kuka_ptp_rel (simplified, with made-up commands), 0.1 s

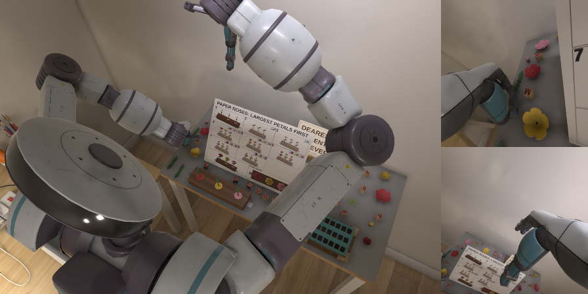R joints 115 22 -59 103 64 -112 68, 672 32 591, 0 0 -100, 100 0 0, 119, tips 21 -14 152, 30 130 154, 6 130 155. L joints -65 131 42 116 33 -68 128, 621 303 6, 0 0 -100, -82 -58 0, 0, tips 24 -48 132, 28 -67 135, 9 -55 86. Torso joints 509. Base. Camera -5 -331 1200, 46 33 -82, 49 -87 -8

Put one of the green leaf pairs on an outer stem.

R: PTP_REL {A1 0.10, A2 -0.03, A3 0.03, A4 -0.02, A5 0.02, A6 -0.05, A7 0.00}
L: PTP_REL {A1 2.87, A2 0.06, A3 -3.18, A4 1.32, A5 -1.31, A6 2.57, A7 -1.25}
L: GRIP(9.9)
L: SET_thumb({thumb_x -0.1, thumb_y 3.0, thumb_z -0.2})
L: SET_index({index_x -1.0, index_y -3.6, index_z -0.8})
L: SET_middle({middle_x -1.0, middle_y 0.3, middle_z 4.6})
